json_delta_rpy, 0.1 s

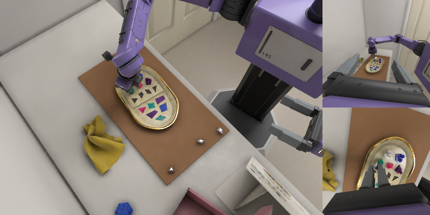R 480 -408 82, -5 -16 -99, -98 -19 8, 14. L 410 56 336, 7 -99 -7, -98 -6 -18, 94. Camera 799 -31 928, -35 -25 -91, -60 80 1

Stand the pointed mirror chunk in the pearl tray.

{"right": {"position": {"x": -5.6, "y": 4.5, "z": 1.0}, "rotation": {"roll": 0.0, "pitch": 0.4, "yaw": -6.5}, "grip": 0.09}}
